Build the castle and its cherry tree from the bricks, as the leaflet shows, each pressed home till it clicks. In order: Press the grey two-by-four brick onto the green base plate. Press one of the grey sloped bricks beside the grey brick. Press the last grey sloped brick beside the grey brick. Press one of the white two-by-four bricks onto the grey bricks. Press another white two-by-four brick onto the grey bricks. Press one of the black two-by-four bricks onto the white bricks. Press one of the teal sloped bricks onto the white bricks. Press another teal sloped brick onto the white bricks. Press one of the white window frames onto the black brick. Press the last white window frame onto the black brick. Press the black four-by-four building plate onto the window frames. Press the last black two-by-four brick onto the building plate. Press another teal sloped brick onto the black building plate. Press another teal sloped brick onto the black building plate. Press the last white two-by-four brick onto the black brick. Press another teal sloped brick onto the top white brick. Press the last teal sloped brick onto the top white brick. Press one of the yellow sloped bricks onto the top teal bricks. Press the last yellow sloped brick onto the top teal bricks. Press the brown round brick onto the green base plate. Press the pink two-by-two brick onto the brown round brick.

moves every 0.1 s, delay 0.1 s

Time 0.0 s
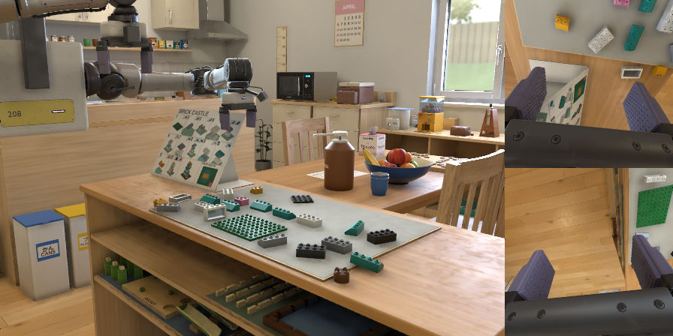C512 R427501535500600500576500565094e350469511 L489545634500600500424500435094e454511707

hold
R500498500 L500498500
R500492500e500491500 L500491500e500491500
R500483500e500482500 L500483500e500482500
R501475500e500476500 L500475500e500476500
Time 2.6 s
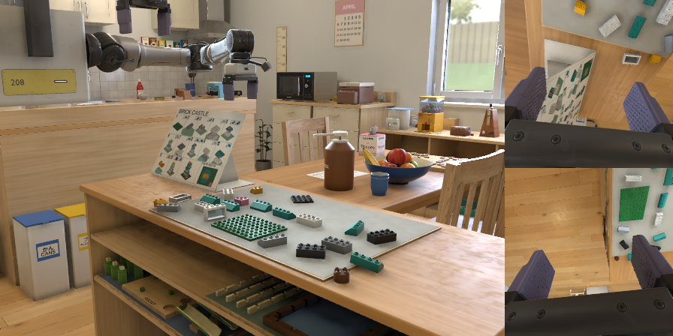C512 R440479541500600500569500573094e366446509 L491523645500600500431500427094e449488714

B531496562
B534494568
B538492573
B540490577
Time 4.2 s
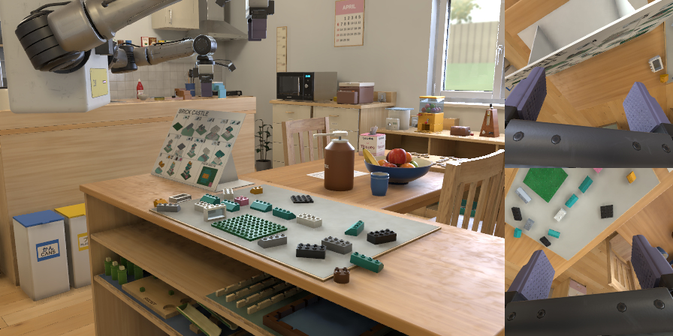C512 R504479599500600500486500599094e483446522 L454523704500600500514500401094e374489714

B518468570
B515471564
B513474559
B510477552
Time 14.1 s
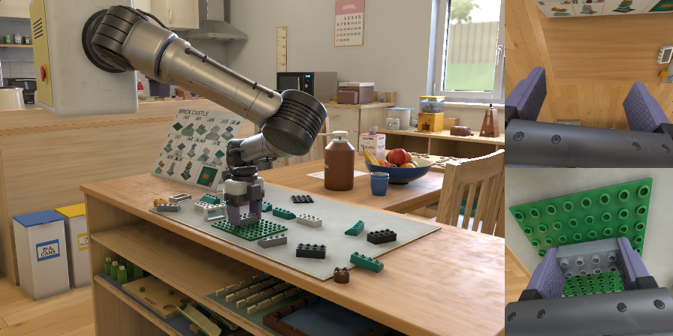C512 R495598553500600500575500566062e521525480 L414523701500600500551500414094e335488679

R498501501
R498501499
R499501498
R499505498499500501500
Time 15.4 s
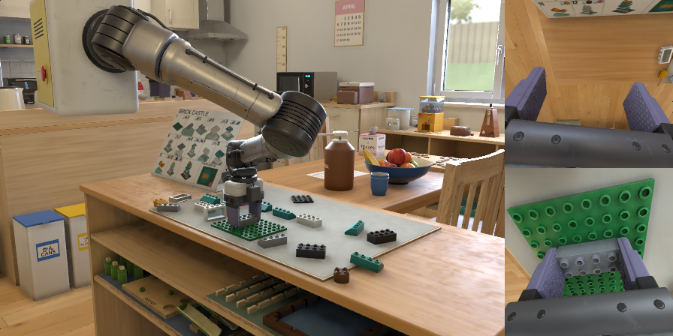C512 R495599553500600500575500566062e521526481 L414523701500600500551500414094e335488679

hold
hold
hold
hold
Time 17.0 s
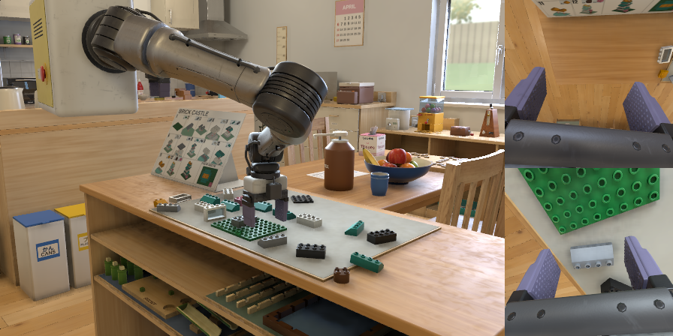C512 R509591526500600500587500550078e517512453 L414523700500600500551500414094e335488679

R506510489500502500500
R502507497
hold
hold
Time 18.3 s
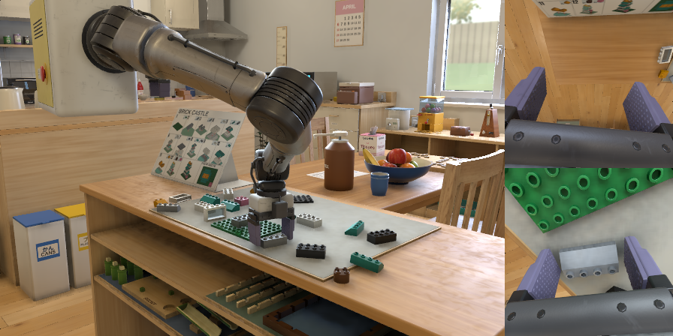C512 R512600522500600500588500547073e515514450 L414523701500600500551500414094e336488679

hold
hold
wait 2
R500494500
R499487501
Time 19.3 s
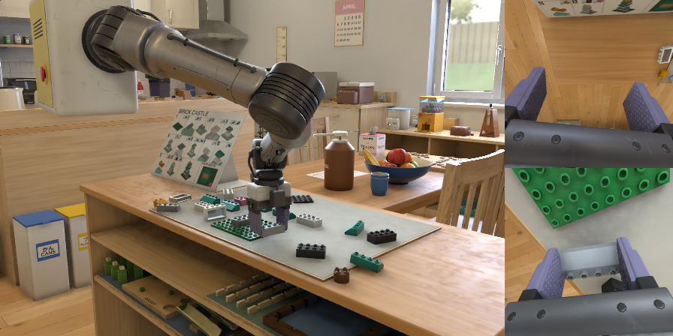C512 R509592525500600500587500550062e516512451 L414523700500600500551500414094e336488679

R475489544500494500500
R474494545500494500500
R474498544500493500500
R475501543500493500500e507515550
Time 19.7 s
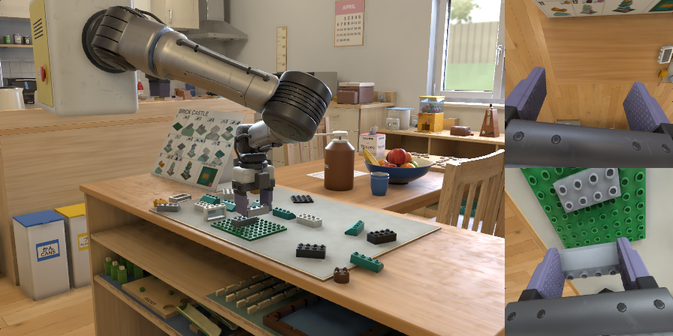C512 R500587542500600500582500558062e521517467 L414523701500600500551500414094e336488679

R477505539500494500500e504513547
R481508533500494500500
R487510521
R494510510
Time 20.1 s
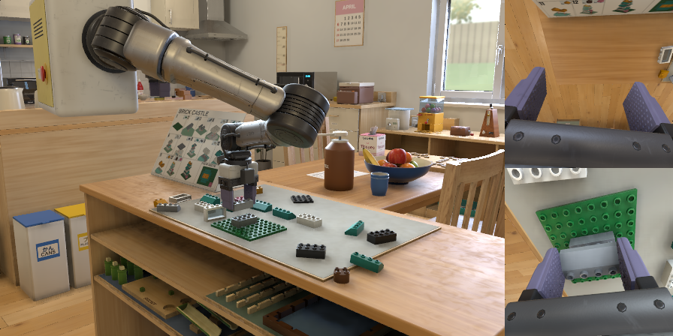C512 R490588558500600500576500565062e523523486 L414523701500600500551500414094e336488679

R499507502
hold
hold
R500500500
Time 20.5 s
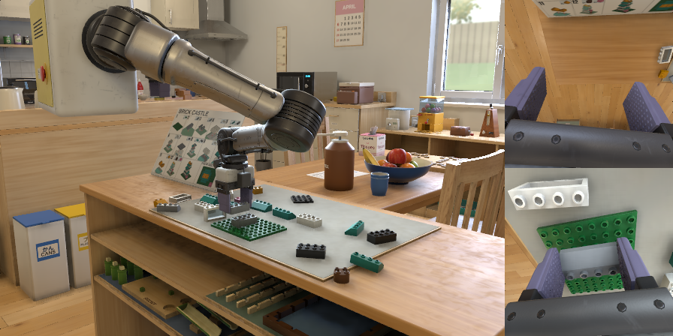C512 R489591561500600500575500566062e522525489 L414523701500600500551500414094e336488679

hold
R499504500
R499508501
R499511500
R500513500
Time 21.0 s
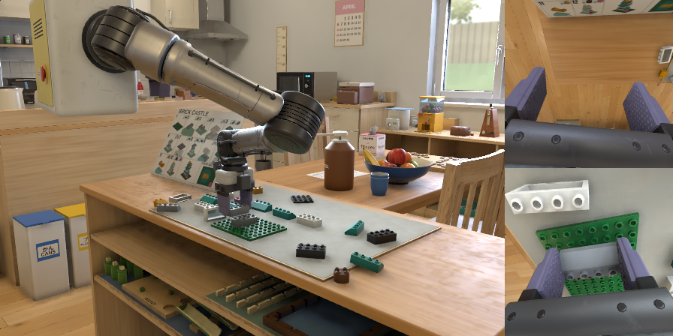C512 R489593561500600500575500566062e522526489 L414523701500600500551500414094e336488679

R500512499
R500508499
R500504499
R501502499
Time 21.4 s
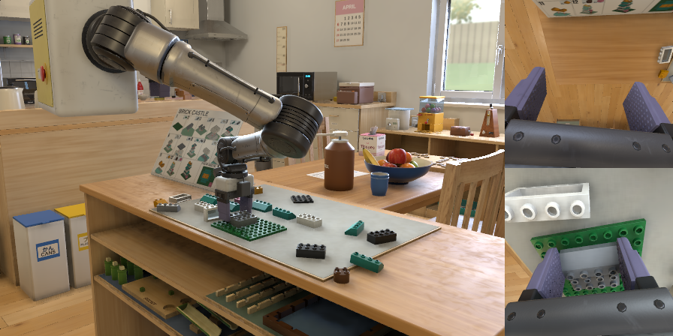C512 R489597560500600500575500566062e521528489 L414523701500600500551500414094e336488679

R501501500
R501500501
R499500502
R498500501
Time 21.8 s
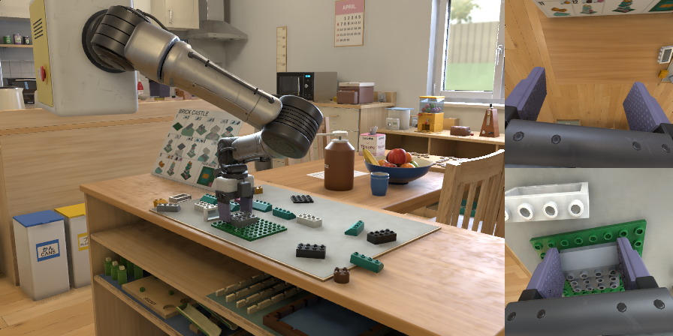C512 R489598560500600500575500566062e521528489 L414523701500600500551500414094e336488679

hold
R499501498
R499505498
R499509497500499501500
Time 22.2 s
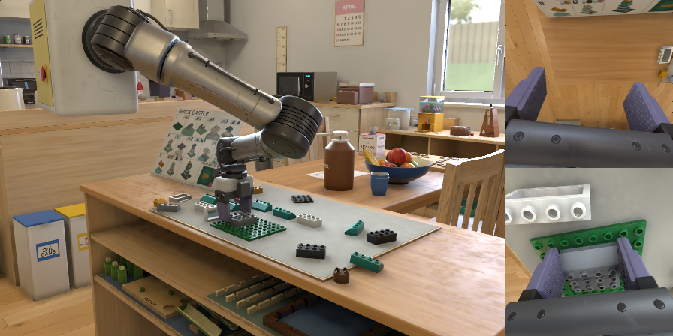C512 R488598561500600500575500566062e521528489 L414523701500600500551500414094e335488679

R498512497
R498515496
R498514496
hold
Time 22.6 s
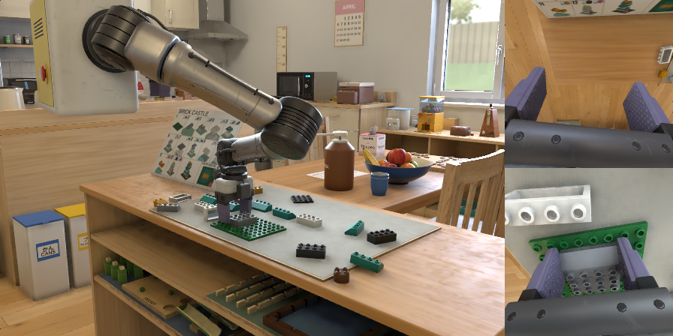C512 R488599561500600500575500566062e520529489 L414523701500600500551500414094e335488679

hold
R499507498
R500501499500500500511
R500500500
hold
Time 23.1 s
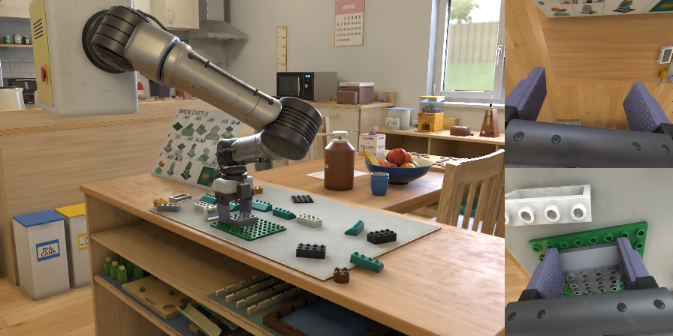C512 R488599560500600500575500566062e520529489 L413523701500600500551500414094e335488679

hold
hold
hold
R500499500
R500492500
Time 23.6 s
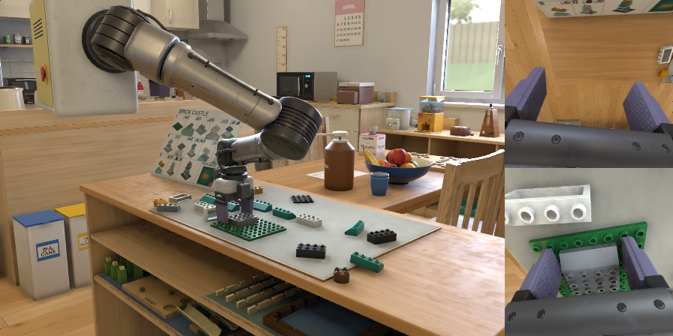C512 R488599560500600500575500566073e520529489 L414523701500600500551500414094e336488679

R499485501500498500500
R495480504499488499500
R490479507499477499505
R483481510499469498500
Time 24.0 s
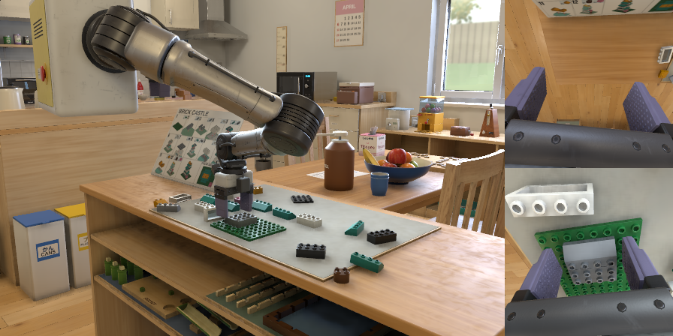C512 R488593561500600500571500571073e522526490 L414523700500600500551500414094e336488679

R480486512499465498500
R476491515498464498500e503490537
R474494517499464498500
R471496519500464497500
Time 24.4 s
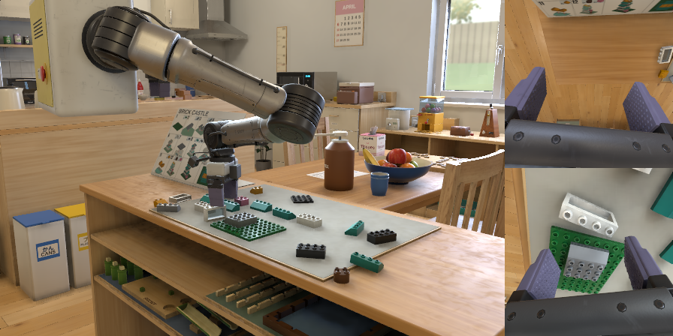C512 R480587566503600499531500595078e524522501 L414523700500600500551500414094e336488679

R469498519500464497500
R468500521500465497500
R468501522500465498500
R467502522501464498500
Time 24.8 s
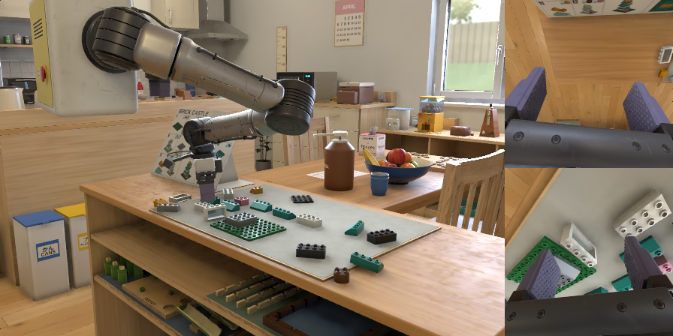C512 R467586574508600501480500598078e521520519 L414523701500600500551500414094e336488679

R467503521501464498500
R468504521502464498500
R468505521502464499500
R469506519502464499500
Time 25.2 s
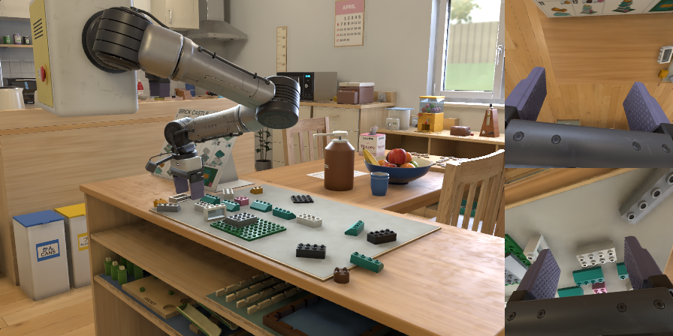C512 R454587583508599507434500575078e515518536 L414523701500600500551500414094e336488679

R471506518502465499500
R476506516502467499500
R480507513502470499500
R486508509502480500500
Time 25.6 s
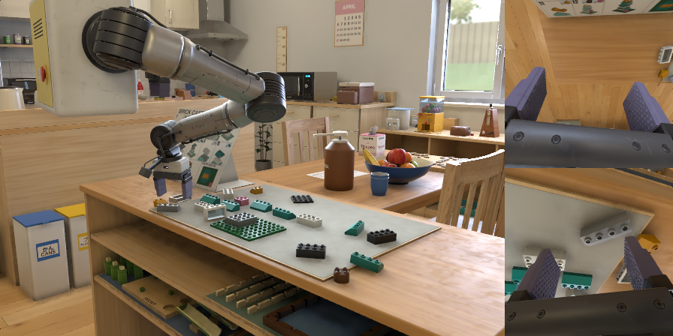C512 R442590590505599513406500534078e508516549 L414523701500600500551500414094e336488679

R491508505501490500500
R496506502
hold
hold
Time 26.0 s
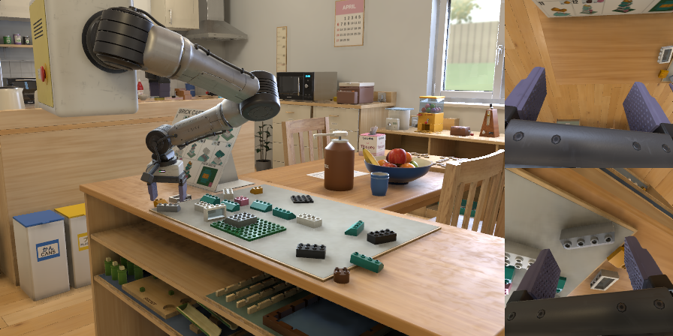C512 R438593593503599515401500515078e505516553 L414523701500600500551500414094e336488679

hold
R500502500
R500506501
R500511502
R500514502500500500472
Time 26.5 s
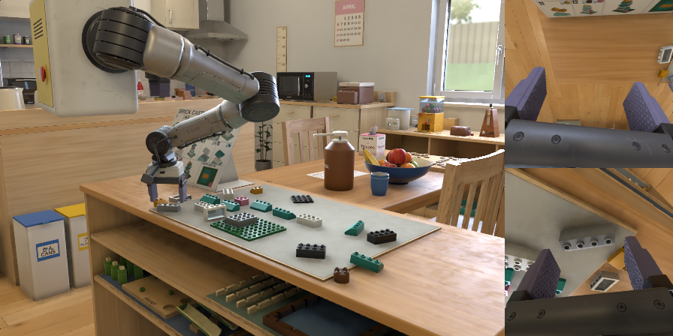C512 R438594593503599516401500516078e504517553 L414523701500600500551500414094e336488679

R501512502
R501508502
R500504501
hold
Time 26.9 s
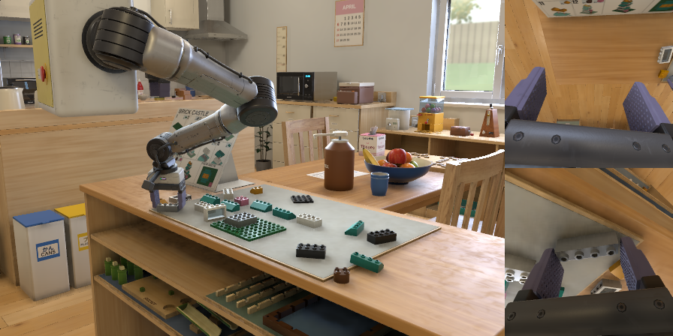C512 R438599594503599515401500516065e503519553 L414523701500600500551500414094e336488679

hold
R500495499
R502488498500502500500
R507481495500511500500
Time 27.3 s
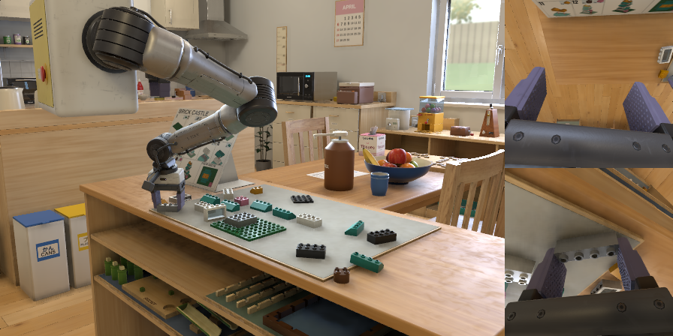C512 R438598594503599515401500516062e503519553 L414523701500600500551500414094e336488679

R513479492500521500500
R519481487500529500500
R524485483500533500500
R529487478500534500500
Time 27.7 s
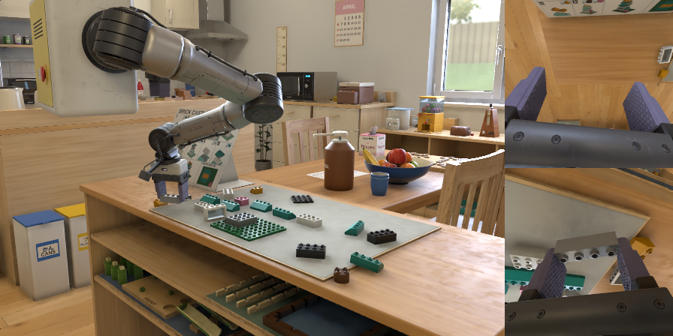C512 R443591591506599514408500540062e508517548 L413523701500600500551500414094e336488679

R532489476500534500500
R535490475500534500500
R536492474500534500500
R537493472500534500500
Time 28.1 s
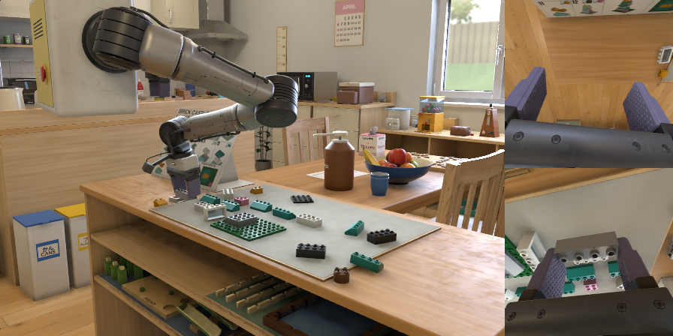C512 R455586581512599510438500578062e516518534 L414523701500600500551500414094e335488679

R538495471499534500500
R539496471499534500500
R539496471500534499500
R538498470500534499500
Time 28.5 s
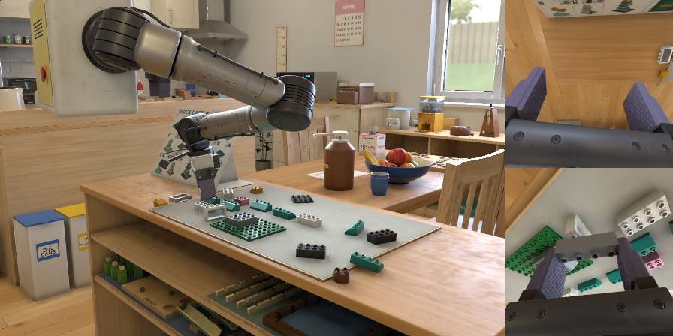C512 R471583570515599503482500598062e523518515 L414523701500600500551500414094e335488679

R537499471500533500500
R536501472500533500500
R535502474500533500500
R532504475499534500500
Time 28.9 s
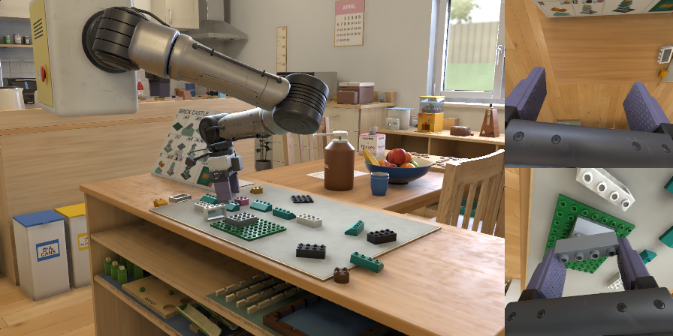C512 R486583558515599496530500595062e526517495 L414523701500600500551500414094e335488679

R529507478500533500500
R524511482500527500500
R518514486500519499500
R510514492500510499500
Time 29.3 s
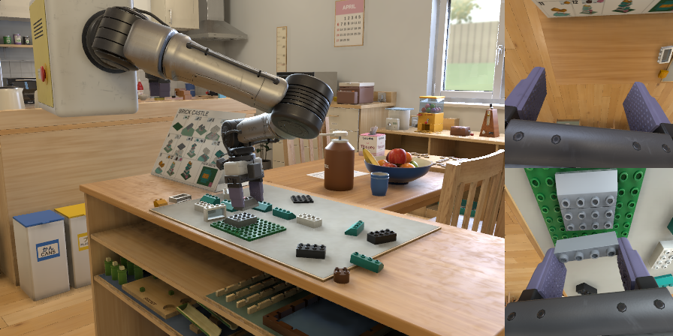C512 R499585548511599489569500573062e525518481 L414523701500600500551500414094e336488679

R503512497500504500500
R500507500
hold
hold
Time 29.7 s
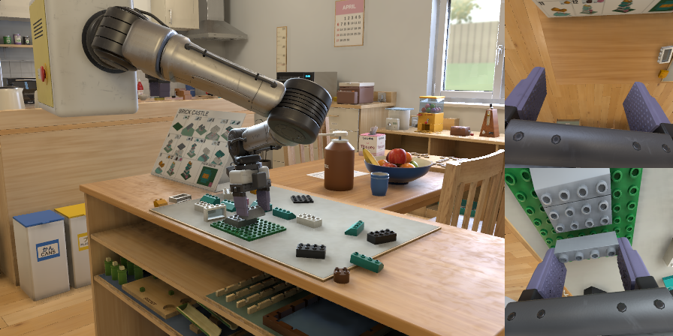C512 R501590546510599488575500566062e524519479 L414523701500600500551500414094e336488679

R500500500
hold
R500503499
R499507499
R499512499
R499513500
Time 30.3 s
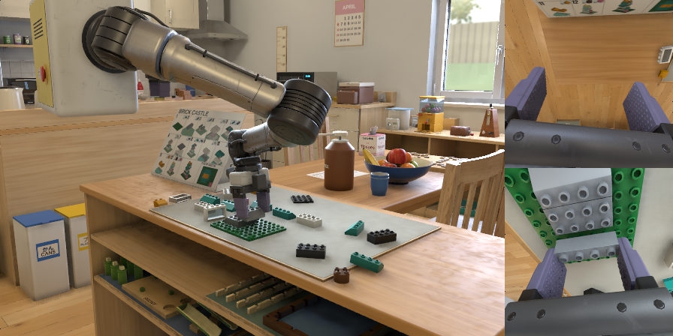C512 R501591546510599488575500566062e523520479 L414523701500600500551500414094e336488679

R500511500
R500508500
R500504500
R500502500
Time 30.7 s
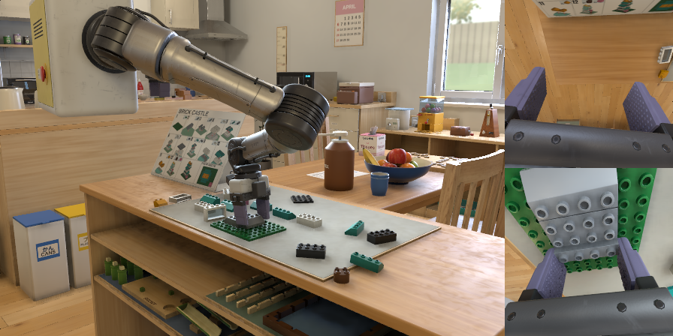C512 R501596546510599488575500566062e522522479 L414523701500600500551500414094e336488679

hold
R500501501
R499501501
hold
R498501500
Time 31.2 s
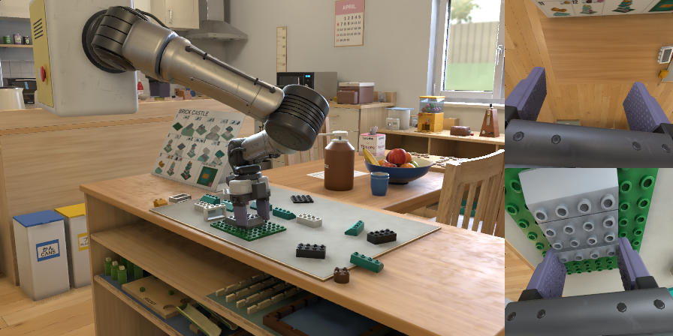C512 R501596546510599488575500566062e522523480 L414523701500600500551500414094e336488679

R499501498
R499505498
R499509498
R498512498
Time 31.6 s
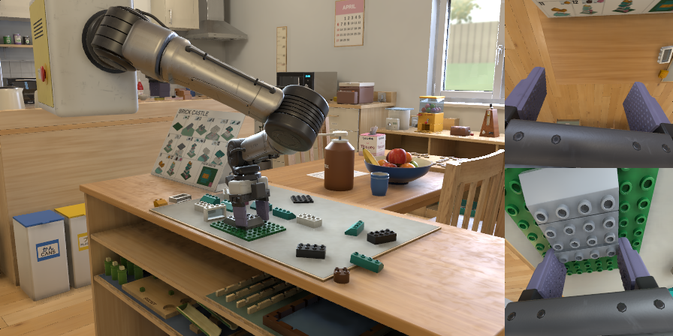C512 R500597546510599488575500566062e522523479 L414523701500600500551500414094e335488679

R497515497499500500500
hold
R497513497
hold
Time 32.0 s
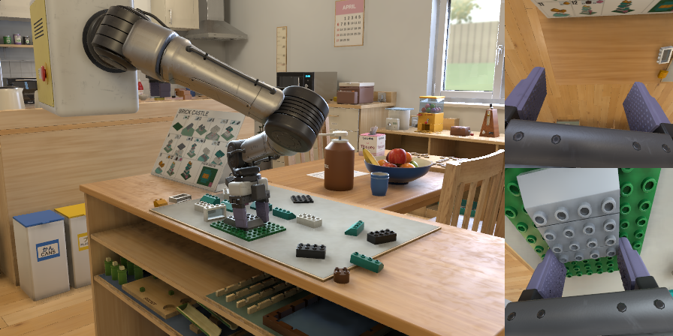C512 R500597546510599489575500566062e522523480 L414523701500600500551500414094e336488679

hold
R498507498e501499502
R500502499500500500511
R500500500
hold
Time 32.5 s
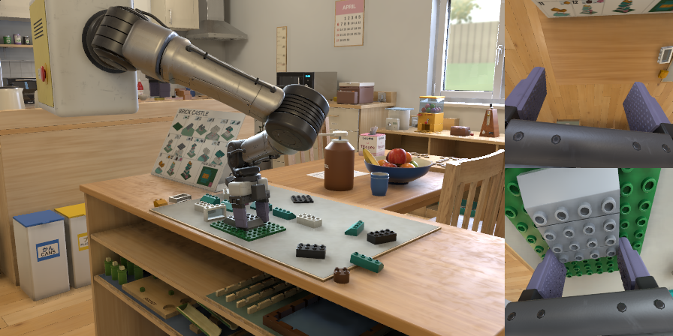C512 R500597546510599489575500566062e522523480 L414523701500600500551500414094e335488679

hold
hold
hold
R500499500
R501495500
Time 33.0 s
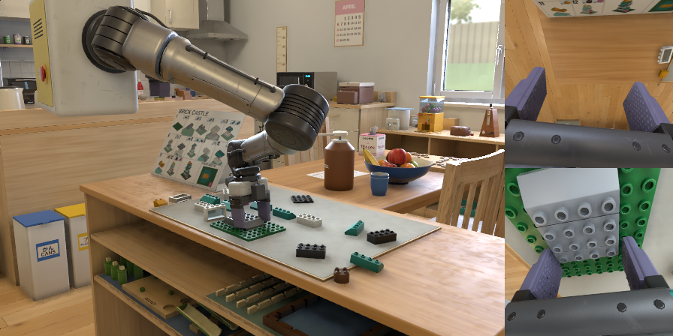C512 R500597546510599489575500566073e522522480 L414523701500600500551500414094e336488679

R502490500
R505487501501500501500
R508487503
R512488504502500501500
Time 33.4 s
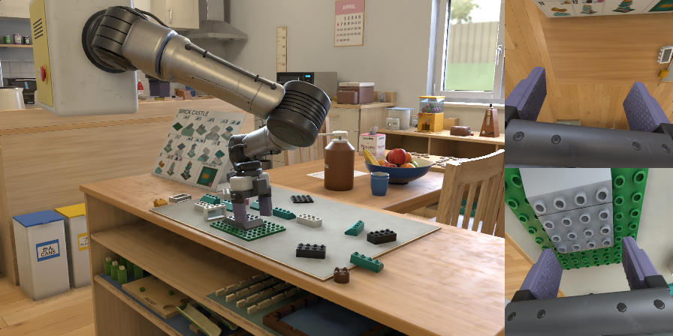C512 R502593546510599489575500566073e523521479 L414523701500600500551500414094e336488679

R515491505502500501473
R519494505502500502500
R525495508502500502500
R536496511503500503500
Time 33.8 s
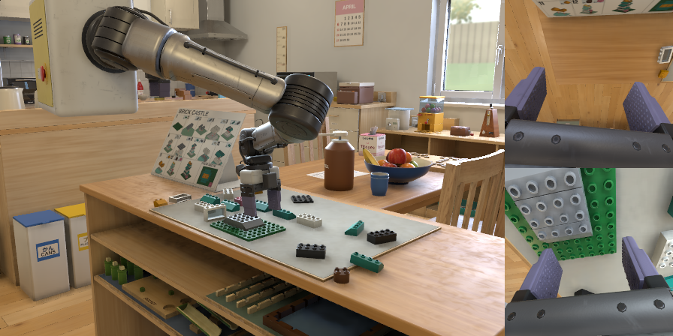C512 R508590548507599492575500566069e524517478 L413523701500600500551500414094e336488679

R544499513503500503500
R546501513503500503500
R541503513503500503500
R532503510503500502500
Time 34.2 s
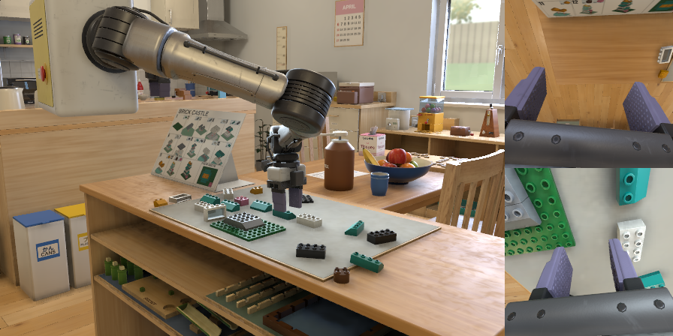C512 R526589554503600496575501566046e525515479 L414523701500600500551500414094e335488679

R523504507503500501500
R518505505502500501500
R515506505501500501500
R512507504501500501500
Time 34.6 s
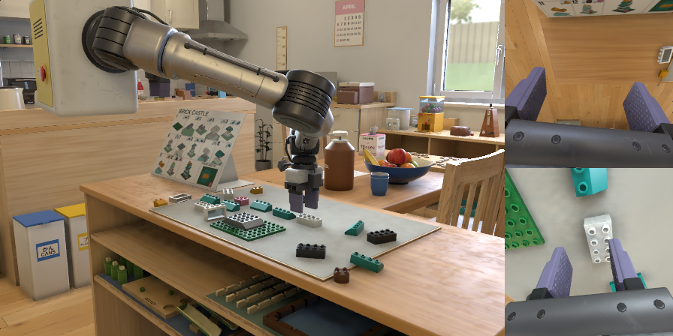C512 R535591556501600499575500566046e526515481 L414523701500600500551500414094e336488679

R508509502
hold
R501502500
hold
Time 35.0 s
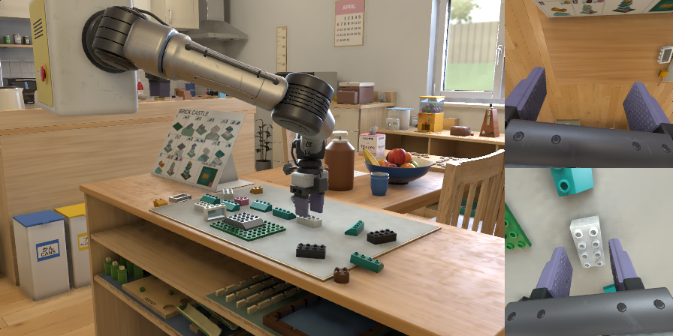C512 R538594557500600500575500566046e525516483 L414523701500600500551500414094e336488679

hold
R500503501
R500506501
R500511501
R500514501501500500472
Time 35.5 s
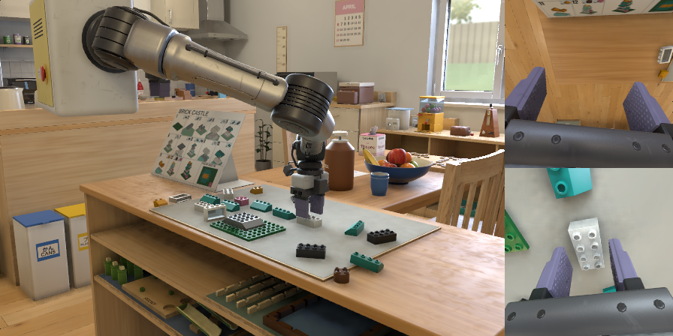C512 R538595558500600500575500566046e525517484 L414523701500600500551500414094e336488679

R499513500
R500508500500500500500
R500504500
hold
